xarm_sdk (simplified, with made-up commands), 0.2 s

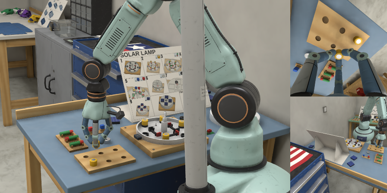R 350 212 63, 0 0 -100, 11 99 0, 18, tips 0 -16 146, 15 9 146, -15 9 146. Base. Camera -664 842 655, 73 -60 -34, -62 -78 4
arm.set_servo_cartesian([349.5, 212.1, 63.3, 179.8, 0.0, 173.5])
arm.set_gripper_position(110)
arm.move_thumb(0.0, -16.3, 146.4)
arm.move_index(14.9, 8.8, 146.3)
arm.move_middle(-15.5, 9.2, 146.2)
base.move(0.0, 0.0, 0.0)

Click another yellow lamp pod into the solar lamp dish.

arm.set_servo_cartesian([337.2, 163.3, 74.3, 180.0, -0.2, 173.5])
arm.set_gripper_position(23)
arm.move_thumb(0.0, -5.2, 141.1)
arm.move_index(0.8, 0.5, 138.2)
arm.move_middle(-2.5, 1.6, 138.9)
